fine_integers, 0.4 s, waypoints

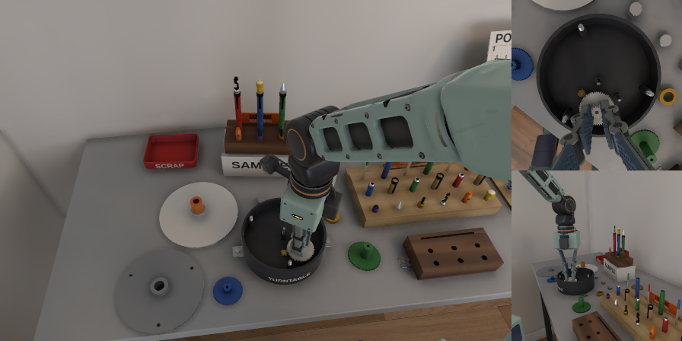R 370 -88 73, 1 0 -100, 29 -96 0, 14. Base. Camera 183 225 695, 45 -47 -76, -73 -68 -2
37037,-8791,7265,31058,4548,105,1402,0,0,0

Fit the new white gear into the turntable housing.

37057,-8788,6393,31075,4419,116,13,37,20,1
